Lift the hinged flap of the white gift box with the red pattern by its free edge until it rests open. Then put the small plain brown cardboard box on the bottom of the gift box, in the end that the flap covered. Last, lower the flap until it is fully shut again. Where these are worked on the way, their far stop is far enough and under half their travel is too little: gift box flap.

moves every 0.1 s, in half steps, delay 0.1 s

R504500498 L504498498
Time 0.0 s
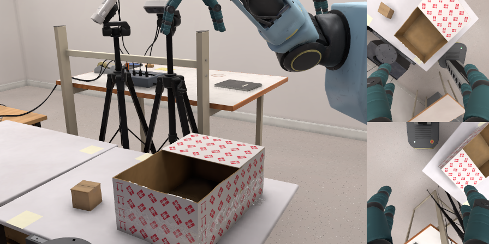C518 R583519545500600500402500480111t519434631i519566631m481566631r481434631e656479525 L505521493500600500598500520112t519566631i519434631m481434631r481566631e515485419

R504504498 L504504498
R504516498e497518500 L502516497e499518502
R502536497e497536500 L502536497e499536502
R502554497e499552502 L502554497e497552500
R501562498e500558503 L503562500e497558500
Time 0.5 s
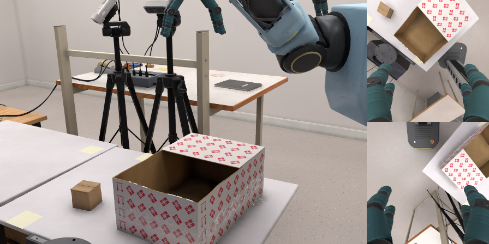C518 R583521545500600500402500480111t519434631i519566631m481566631r481434631e656481525 L505523493500600500598500520112t519566631i519434631m481434631r481566631e514487419

R503562500e500558503 L503562500e497558500
R504558498e499558502 L503556500e499556502
R504556498e498558499 L504554498e500556500
R504546498e495556496 L504546498e502554501
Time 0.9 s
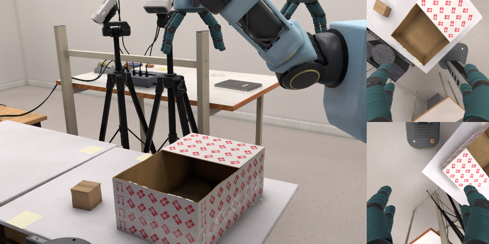C518 R583531545500600500402500480111t519434631i519566631m481566631r481434631e656490525 L505533493500600500598500520112t519566631i519434631m481434631r481566631e514496419

R504532498e495544496 L502532497e502542504
hold
L502504497
hold
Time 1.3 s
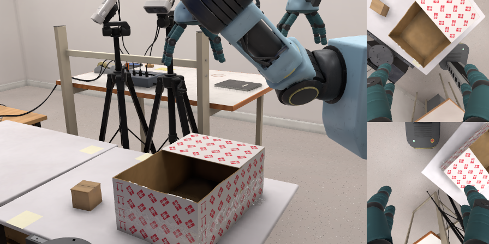C518 R583537545500600500402500480111t519434631i519566631m481566631r481434631e656497525 L505539493500600500598500520112t519566631i519434631m481434631r481566631e515503419

hold
R522500491 L501518508500496493500t500492500i500508500m500508500r500492500
R542500487 L499540522501494486500t500488500i500512500m500512500r500488500
R571500479 L496570539499488474500t500488500i500512500m500512500r500488500
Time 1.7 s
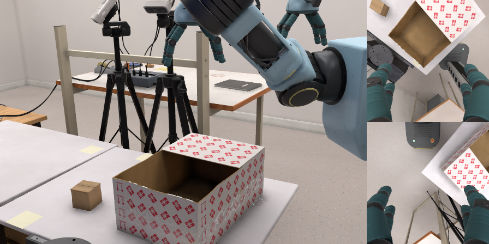C518 R583537544500600500402500480111t519434631i519566631m481566631r481434631e656498525 L505539493501600500598499520112t519564631i519435631m481435631r481565631e514503419

R595500474e599484502 L493594552498486466500t500489500i500511500m500511500r500489500
R614500468e615486497 L491614561498482459500t500489500i500511500m500511500r500489500
R625500467e626492489 L490624563499480454500t500489500i500511500m500511500r500489500
R628498463e625500487 L492632564501478453500t500489500i500511500m500511500r500489500
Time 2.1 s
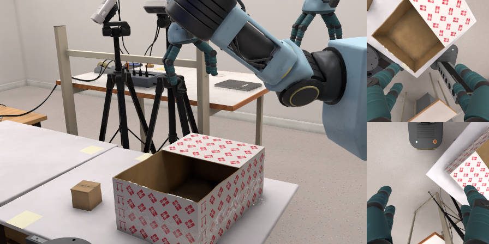C518 R596537541500600501402500480111t519434631i519566631m481566631r481434631e670495525 L504552500517598499595483527083t519549631i519450631m481450631r481550631e507507426

R624498465e618508483 L492634564502478454500t500489500i500511500m500511500r500489500
R611500469e602512481 L495638564502476454500t500489500i500511500m500511500r500489500
R595500474 L497638560501476456500t500488500i500511500m500511500r500489500
R574500478 L499638554501478456500t500495500i500512500m500512500r500488500
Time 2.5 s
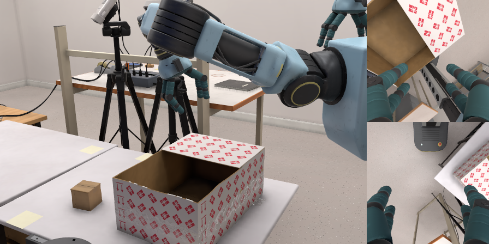C518 R615537536499600501402499480111t519434631i519566631m481566631r481434631e690496523 L503573511542591503584460538057t519535631i519462632m481462632r481538631e497517435

R555500484 L501634548501480458500t500494500i500505500m500505500r500495500
R536500489 L503622540501482466500i500506500m500506500r500494500
L506606532502484474500t500495499i500506499m500506499r500494499
L508582523500488483500t500490497i500516496m500516496r500484496
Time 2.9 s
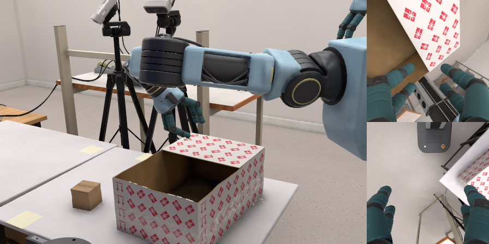C518 R624537534500600500402500480111t519434631i519566631m481566631r481434631e699498521 L503593519562578508567442546040t519527632i519471632m481471632r481529632e490535443

L509562514501492488500t500499500i500501500m500501500r500499500
L507536508
Lt500505501
L503506500
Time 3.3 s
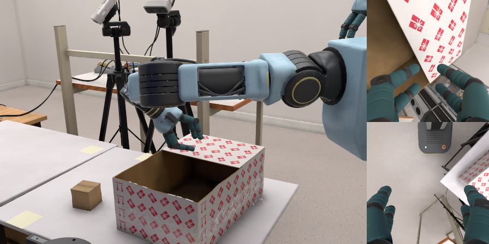C518 R625537533500600500402500480111t519434631i519566631m481566631r481434631e700498521 L504605523568572511559436549029t519523631i519478631m481478631r481522631e489545446

Lt500501500i500499500m500499500r500501500
hold
hold
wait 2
R505498496 L504496495
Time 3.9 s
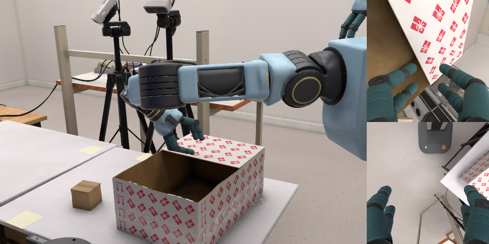C518 R625537533500600500402500480111t519434631i519566631m481566631r481434631e699498521 L504606523568572512559436549035t519525631i519475631m481475631r481525631e489545446

hold
hold
L504498498
hold
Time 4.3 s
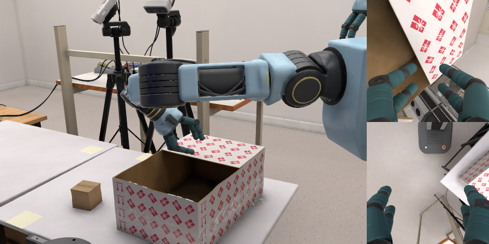C518 R626537533500600500402500480111t519434631i519566631m481566631r481434631e700498521 L504605522568572512559436549035t519525631i519475631m481475631r481525631e489544446

hold
L503512502500500497500
L504528508496500495500
L506542515496500492500
L507548520494500491500
L512544524
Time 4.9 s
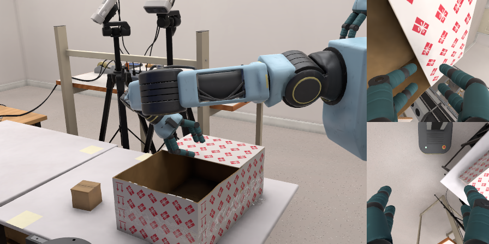C518 R626537533500600500402500480111t519434631i519566631m481566631r481434631e700498521 L504609524570571511558435550035t519525631i519475631m481475631r481525631e489550447

L515534526498500496500
L518522523498500499500
L517512520
L513502512498500503500
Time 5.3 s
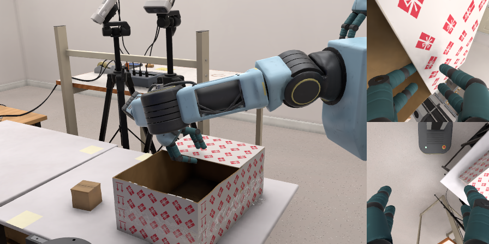C518 R625537533500600500402500480111t519434631i519566631m481566631r481434631e700498521 L506615528572568509555434551035t519525631i519475631m481475631r481525631e490559452

L508490506495502506500
L506482502493502510500
L504476501490502510500
L506470502489502512500
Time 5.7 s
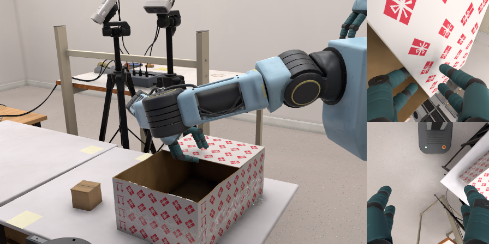C518 R626537533500600500402500480111t519434631i519566631m481566631r481434631e700498521 L507615529571570507557437552035t519525631i519475631m481475631r481525631e491561453

L508466503488504513500
L509460504486506515500
L511454508482506517500
L514440515479506522500
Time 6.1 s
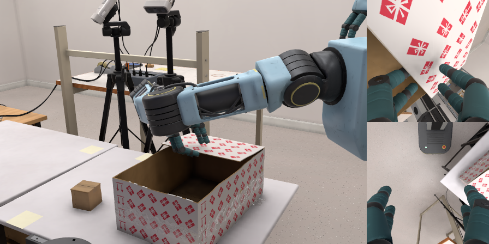C518 R626537533500600500402500480111t519434631i519566631m481566631r481434631e700498521 L508610530566575501562444555035t519525631i519475631m481475631r481525631e491560455

L521424526477504528500
L530404540480502533500
L542390557488498536500e513488585
L553388573498494539500e514468591
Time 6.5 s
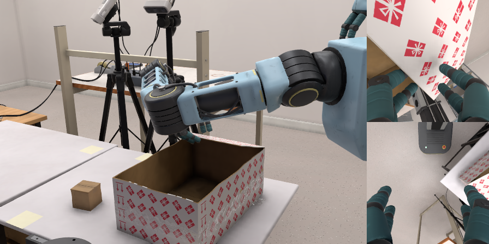C518 R625537533500600500402500480111t519434631i519566631m481566631r481434631e700498521 L510600533555583491570460559035t519525631i519474631m481475631r481525631e492561463

L562396584506490542500e516448592
L567414588509488544500e521444591
L569432587509488547500e529440592
L569450582507488550500e537442590
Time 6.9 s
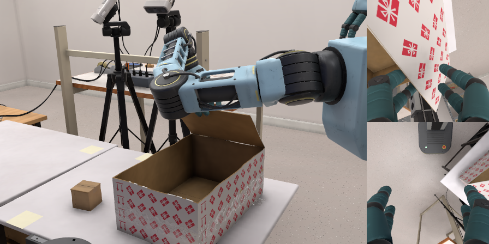C518 R626537533500600500402500480111t519434631i519566631m481566631r481434631e700498521 L518584546536593492575476562035t519525631i519475631m481475631r481525631e494556477

L568466579503488552500e547440593
Re500500500 L567480573502490554500e557438593
L569490572500492553500e571436596
L570500570497494553500e583434593
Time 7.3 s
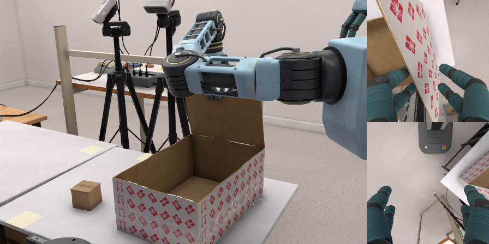C518 R626537533500600500402500480111t519434631i519566631m481566631r481434631e700498521 L528578559510599495574496567035t519525631i519474631m481475631r481525631e501546492

L571508571496494552500e599440592
L576520572493498552500e622442594
L581532571493504552500e641454592
L590546570491512551500e662474584
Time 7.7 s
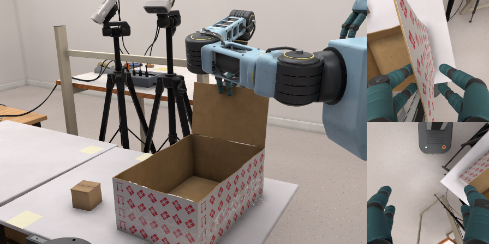C518 R626537533500600500402500480111t519434631i519566631m481566631r481434631e700498520 L538579570482598491570519569035t519525631i519475631m481475631r481525631e515536507

L594560568489520547500
L598576559489530544500
L598590549487538540500
L590600533487542538500
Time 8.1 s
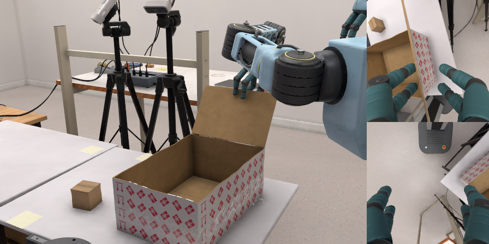C518 R626537533500600500402500480111t519434631i519566631m481566631r481434631e700498520 L551587582456589488567542561035t519525631i519475631m481475631r481525631e541535519

L580602520488544533500
L564594508491540528500
L549582502493536522500
L534564495495528516500
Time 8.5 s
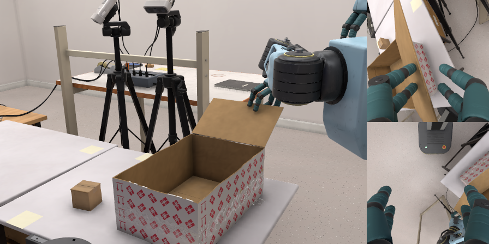C518 R626537533500600500402500480111t519434631i519566631m481566631r481434631e700498520 L563601587437578493568559543035t519525631i519475631m481475631r481525631e566546522

L520546493497520510500
L504512495499504502500
L490482497500494493500
L487474498502490491500
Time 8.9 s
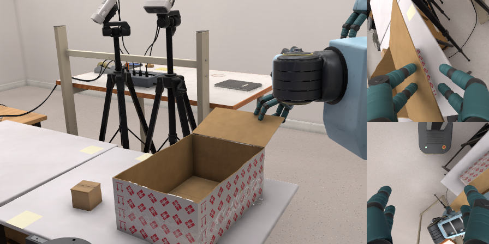C518 R626537533500600500402500480111t519434631i519566631m481566631r481434631e700498520 L568609587431572500568565534035t519525631i519475631m481475631r481525631e572552520

L488480496
hold
hold
hold
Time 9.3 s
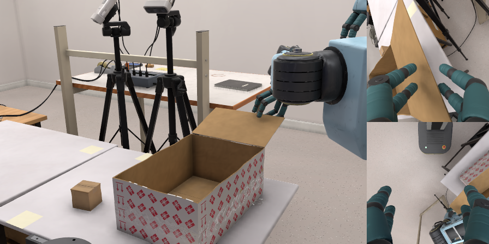C518 R626537533500600500402500480111t519434631i519566631m481566631r481434631e700498520 L566606588434575497569562537035t519525631i519475631m481475631r481525631e570550521

hold
hold
L496478502504498498500t500512500i500488500m500488500r500512500
L494454511508496496500t500524500i500476500m500476500r500524500
L486420522516490495500t500533500i500466500m500466500r500534500
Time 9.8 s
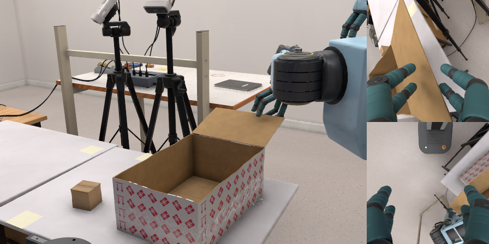C518 R626537533500600500402500480111t519434631i519566631m481566631r481434631e700498520 L566604588434575497569562538045t519531631i519470631m481470631r481530631e570550521

L473400530525482494500t500529500i500468499m500468499r500532499
L450388537537468490500
L426392539547454491500t500509499m500489499r500511499
L402408537556442489500
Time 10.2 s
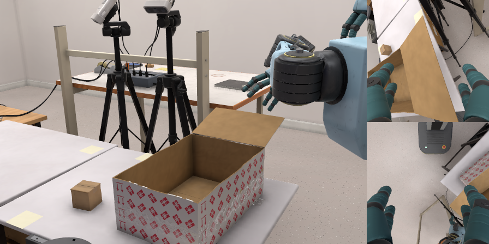C518 R626537533500600500402500480111t519434631i519566631m481566631r481434631e700498520 L562590593437578501566553554112t519564632i519436631m481436631r481564631e569543521

L384430531558434489500t500501500
L372454521559430492500
L363474512557426491500
L360492500554424491500
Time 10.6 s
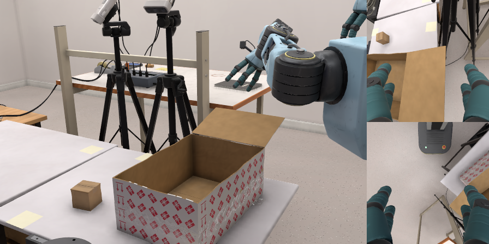C518 R626537533500600500402500480111t519434631i519566631m481566631r481434631e700498520 L544579599441580504543528586112t519566631i519434631m481434631r481566631e561537522

L358506488551422489500
L358522473548422489500
L358534463547422488500
L362544451545422487500
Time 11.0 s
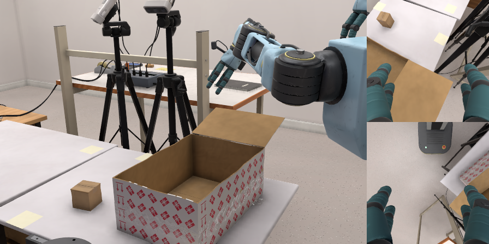C518 R626537533500600500402500480111t519434631i519566631m481566631r481434631e700498520 L522580598444583502503499600112t519566631i519434631m481434631r481566631e546535521

L368550443544422485500
L374556435542420484500
L380562430542420484500
L386564429542420484500
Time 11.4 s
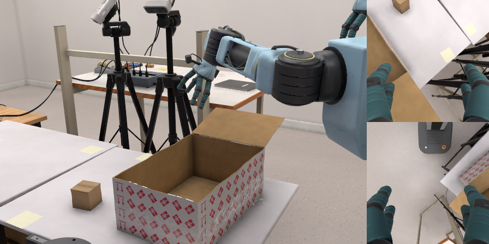C518 R626537533500600500402500480111t519434631i519566631m481566631r481434631e700498520 L501588590450587500461477589112t519566631i519434631m481434631r481566631e526536514

L387564430544420485500
L389564431544420485500
L388562433545420487500
L388556433547422488500
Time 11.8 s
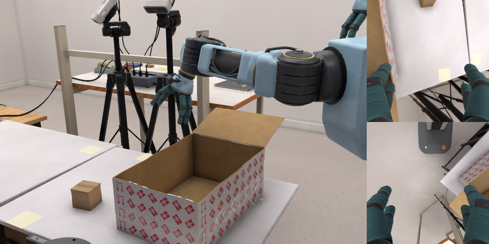C518 R626537533500600500402500480111t519434631i519566631m481566631r481434631e700498520 L483599579457590501426464557112t519566631i519434631m481434631r481566631e511540503

L386552432547422491500
L384544428547422491500
L383538422547420491500
L384528415547420491500
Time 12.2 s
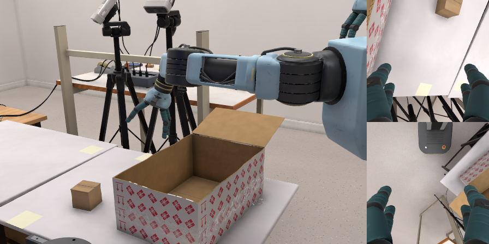C518 R626537533500600500402500480111t519434631i519566631m481566631r481434631e700498520 L465608569461592507409460510112t519566631i519434631m481434631r481566631e500544492

L385522406549420492500
L390516400547422491500
L397514395547422491500
L403518392547422491500
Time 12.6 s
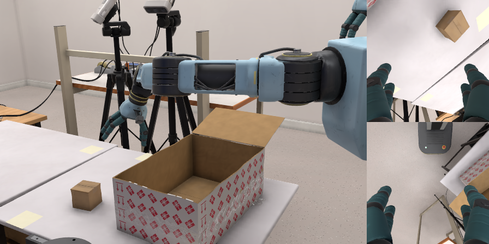C518 R625537533500600500402500480111t519434631i519566631m481566631r481434631e700498520 L447612555461591514413469461112t519566631i519434631m481434631r481566631e493547477

L409528394547422491500
L419546401546424492500
L429564411543428492500
L443578432536440495500
